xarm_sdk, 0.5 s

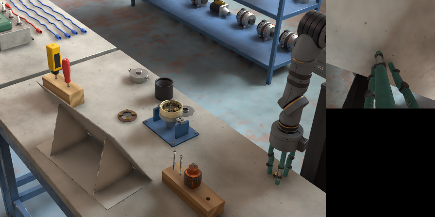R 481 108 821, 0 0 -100, 95 -32 0, 46. Base. Camera 1571 839 1953, -51 -64 -57, -79 61 2
arm.set_servo_cartesian([481.1, 108.3, 820.5, 179.9, 0.0, 71.6])
arm.set_gripper_position(308)
base.move(0.0, 0.0, 0.0)

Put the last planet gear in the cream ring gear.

arm.set_servo_cartesian([481.3, 108.2, 820.8, 180.3, -0.3, 71.6])
arm.set_gripper_position(169)
